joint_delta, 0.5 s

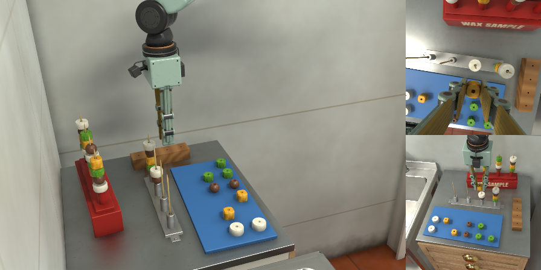R joints -55 44 88 0 49 -35, 518 712 1107, 0 0 -100, 100 1 0, 28. Torso joints 255. Camera -581 931 1689, 85 -25 -47, -30 -95 -3

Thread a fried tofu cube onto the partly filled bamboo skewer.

R485525444496531517495
